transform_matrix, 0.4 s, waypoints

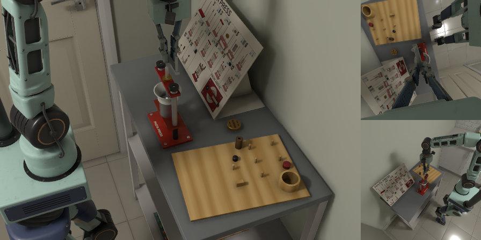R 404 125 321, -1 0 -100, -100 1 1, 12. Base. Camera 82 -848 1089, 24 66 -71, 94 -35 -1
matrix: -0.009 -1.000 -0.010 0.404 -1.000 0.009 0.001 0.125 -0.001 0.010 -1.000 0.321; gripper: 0.012
base: 0.000 0.000 0.000

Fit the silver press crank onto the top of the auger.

matrix: -0.009 -1.000 -0.012 0.404 -1.000 0.009 0.005 0.128 -0.005 0.012 -1.000 0.314; gripper: 0.000
